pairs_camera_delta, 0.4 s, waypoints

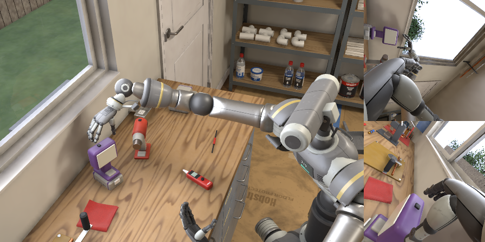R -298 59 1490, -14 88 46, -65 27 -71, 81, tips 12 -9 104, 18 86 105, 3 88 105, -11 88 102, -24 87 86. L 54 292 1232, 26 -94 -22, 84 34 -43, 81, tips 12 17 99, 18 -96 100, 3 -97 101, -11 -97 98, -24 -95 81. Camera 1179, -3 -79 -61

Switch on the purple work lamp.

R: position x=+0 y=+15 z=+12 rotation rx=+0.0 ry=+0.2 rz=+0.1 thumb thumb_x=+0 thumb_y=+0 thumb_z=+0 index index_x=+0 index_y=+2 index_z=-1 middle middle_x=+0 middle_y=+0 middle_z=+0 ring ring_x=+0 ring_y=+0 ring_z=+0 little little_x=+0 little_y=+0 little_z=+0 | L: thumb thumb_x=+0 thumb_y=+0 thumb_z=+0 middle middle_x=+0 middle_y=+0 middle_z=+0 ring ring_x=+0 ring_y=+0 ring_z=+0 little little_x=+0 little_y=+0 little_z=+0
